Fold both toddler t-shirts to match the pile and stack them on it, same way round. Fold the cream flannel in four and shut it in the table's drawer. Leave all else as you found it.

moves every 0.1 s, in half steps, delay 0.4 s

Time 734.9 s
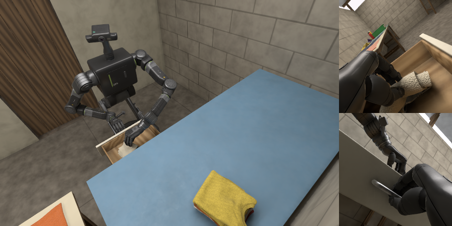C543 R395751473554547430529412463000t515542623i520551624m504549624r487553622l472557610e288723523 L412735435462588473572547550006t515469625i523448626m504448627r487453622l473451610e481698528

L504498506
L508500508502500500500
L512500510
L512502512502500498500
L514502514
L514504514502500498500
L514506514502500498500
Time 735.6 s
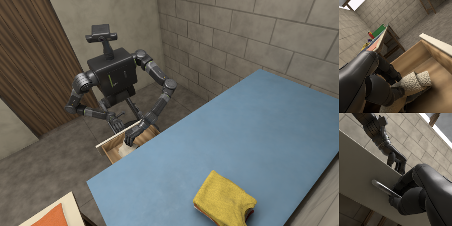C543 R395751473554547430529412463000t515542623i520551624m504549624r487553622l472557610e288723523 L413736436462589474572546551006t515469625i523448626m504448627r487453622l473451610e482698529

L516508515502500496500
L516508515
L516508515502500496500
L514510514
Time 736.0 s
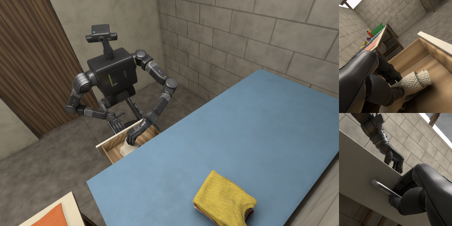C543 R395751473554547430529412463000t515542623i520551624m504549624r487553622l472557610e288723523 L416737438463589475573545552006t515469625i523448626m504448627r487453622l473451610e484698531

L516512513502500496500
L514514514502500498500
L512514512502500498500
L512514512502500498500
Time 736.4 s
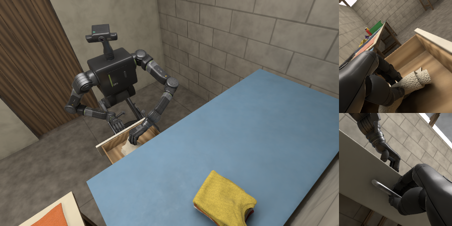C543 R395751473554547430529412463000t515542623i520551624m504549624r487553622l472557610e288723523 L419739440465591476574542552006t515469625i523448626m504448627r487453622l473451610e486698533

L512514510502500496500
L510514510
L508512510502500498500
L506510508e504496502
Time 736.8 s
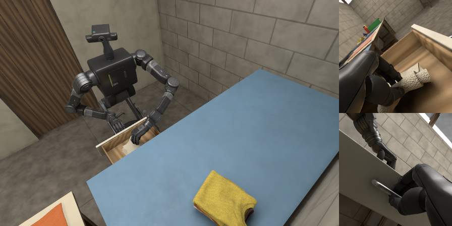C543 R395751473554547430529412463000t515542623i520551624m504549624r487553622l472557610e288723523 L421742442467591477575540553006t515469625i523448626m504448627r487453622l473451610e487699535

L506506506502500498500
L504502504
hold
hold
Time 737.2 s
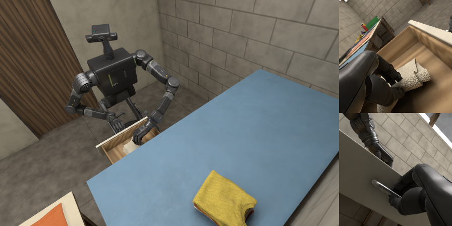C543 R395751473554547430529412463000t515542623i520551624m504549624r487553622l472557610e288723523 L423745444469592478575538553006t515469625i523448626m504448626r487453622l473451610e488699536

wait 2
L502500502
L502504502502500498500
L504506504504500496500
L504506504504500494500
L506506504504500492500
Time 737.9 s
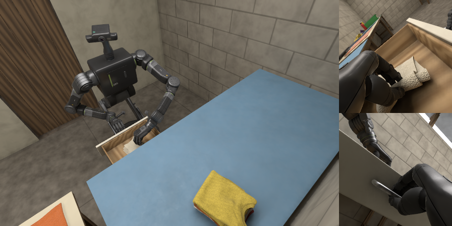C543 R395751473554547430529412463000t515542623i520551624m504549624r487553622l472557610e288723523 L424746444469593479576537554006t515469625i523448626m504448626r487453622l473451610e488698536

L504506504504500492500
L504504504504500494500
L502504504
L502502504502500498500
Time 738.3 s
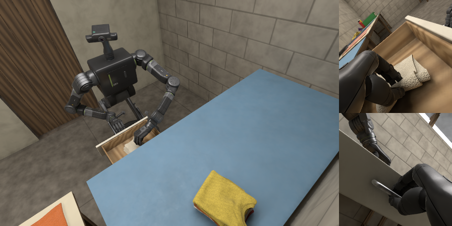C543 R395751473554547430529412463000t515542623i520551624m504549624r487553622l472557610e288723523 L425748445472594481577534554006t515469625i523448626m504448626r487453622l473451610e488697535

hold
hold
hold
Lt501482494i497508497m500505497r500497500l499497500
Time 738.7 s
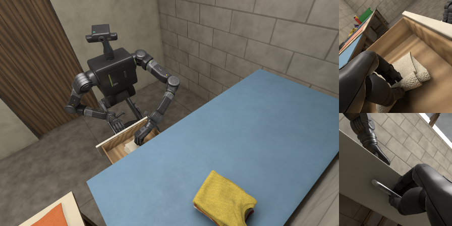C543 R395751473554547430529412463000t515542623i520551624m504549624r487553622l472557610e288723523 L425749445476595483578530555006t515469625i523448626m504448626r487453622l473451610e488696534

L502496502500500498500t500496498i499493501m500491500r499486501l495487502
L502496502502500496500t500512500i499475502m500478501r499469502l498473501
L502496502t500518500i500476500m500475500r499472500l501472499
L500496502504500496500t500519500i499481498m500482499r501481499l503481498
L502496504504500496500t500510500i499491498m500491499r501492498l502490498
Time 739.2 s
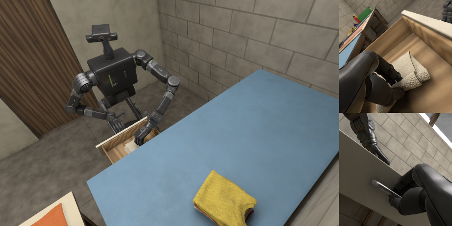C543 R395751473554547430529412463000t515542623i520551624m504549624r487553622l472557610e288723523 L425749445476596483578529555006t515469625i522448626m504447626r487452622l472449610e488695534

L502494502504500496500t500503500
L502496504502500496500i500498500
L502496502502500494500t500499500
L502496504504500494500
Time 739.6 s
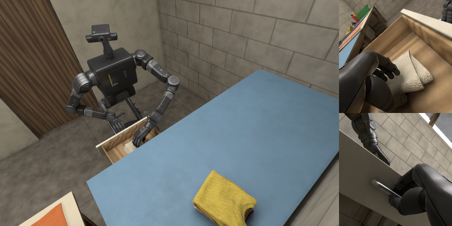C543 R395751473554547430529412463000t515542623i520551624m504549624r487553622l472557610e288723523 L426749446479597485579526556049t515486625i521423626m504422626r487421623l472420610e488693533

L502494502504500494500
L502496504504500496500
L500496504504502496500
L500496504504502496500
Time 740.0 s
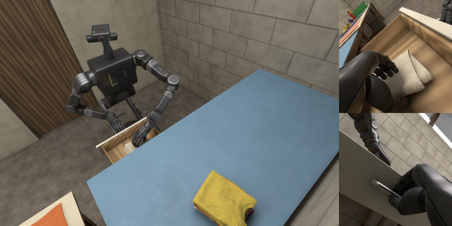C543 R395751473554547430529412463000t515542623i520551624m504549624r487553622l472557610e288723523 L426749446482598487580522556052t515487625i521420626m504420626r487419622l472417609e489691531

L500496502502500496500
L502496502502500496500
L502496502502500496500
hold
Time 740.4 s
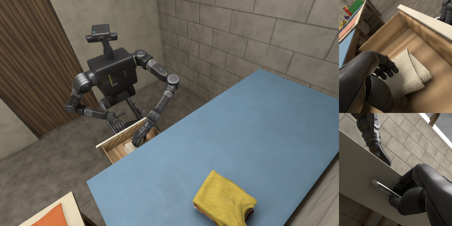C543 R395751473554547430529412463000t515542623i520551624m504549624r487553622l472557610e288723523 L426748446486599491581517556052t515487625i521420626m504420626r487419622l472417609e488689530

hold
L506496506t500502500i500498500m500497500r500498500l500498500
L510494510500498498500t500504500i500496500m500495500r500496500l500496500
L512490512
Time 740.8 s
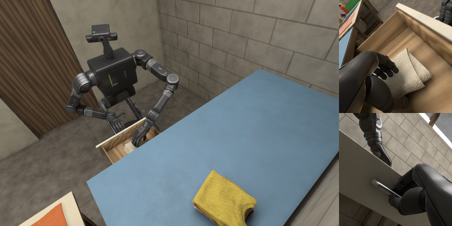C543 R395751473554547430529412463000t515542623i520551624m504549624r487553622l472557610e288723523 L427748446488599492581514557052t515487625i521420626m504420626r487419622l472417609e488688529

L512488514502496500500
L510482512502496500500
L508478510
L506472508500496498500e510472502
